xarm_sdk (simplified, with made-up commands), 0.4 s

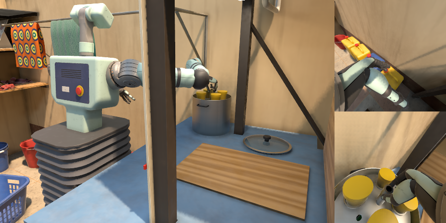R 602 -408 1005, 33 8 -94, 34 -94 4, 7, tips 13 26 104, 13 54 105, 5 38 53. L 435 80 929, 44 -57 -70, -47 -81 36, 81, tips 13 10 103, 18 -89 104, 3 -90 105. Base. Camera -728 -906 1298, 82 50 -29, 52 -86 -2
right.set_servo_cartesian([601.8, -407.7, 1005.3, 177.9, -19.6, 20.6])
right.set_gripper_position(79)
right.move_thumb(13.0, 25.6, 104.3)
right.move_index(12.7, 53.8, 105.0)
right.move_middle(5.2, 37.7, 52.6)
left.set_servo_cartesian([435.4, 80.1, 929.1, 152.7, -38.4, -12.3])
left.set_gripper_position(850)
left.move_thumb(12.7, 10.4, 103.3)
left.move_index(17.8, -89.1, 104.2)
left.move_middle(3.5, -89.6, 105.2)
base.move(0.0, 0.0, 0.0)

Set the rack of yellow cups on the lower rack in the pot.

right.set_servo_cartesian([601.9, -408.2, 954.2, 177.6, -19.7, 22.5])
right.set_gripper_position(0)
right.move_thumb(17.7, 56.7, 89.2)
right.move_index(18.8, 23.8, 90.0)
right.move_middle(5.2, 37.7, 52.5)
left.set_servo_cartesian([435.0, 80.2, 929.3, 152.7, -38.4, -12.3])
left.move_thumb(12.7, 10.3, 103.3)
base.move(0.1, -0.2, 0.0)
